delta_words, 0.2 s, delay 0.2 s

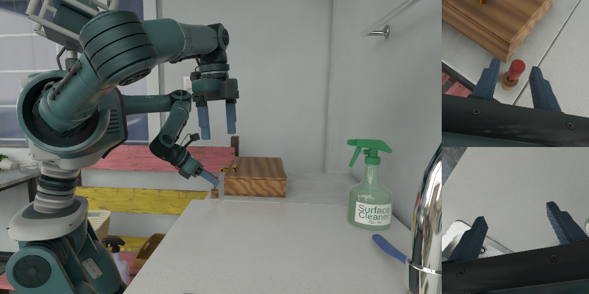R -4 73 706, 7 100 1, 66 -5 75, 80. L -26 263 984, 76 60 23, 29 1 -96, 40. Base. Camera 1236, 0 15 99, 100 0 0

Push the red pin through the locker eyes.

R right 0 L right 2 down 1 tipaway 0 close 40 B500500500
